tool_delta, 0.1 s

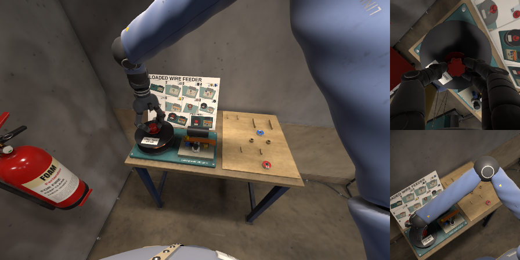R -212 489 516, 0 100 -1, 75 1 67, 32, tips 0 -27 176, 15 28 178, -15 26 178. Camera 613, 0 71 71, 100 0 0

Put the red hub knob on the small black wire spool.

R498499503496498500485t500515495i500488497m500490497
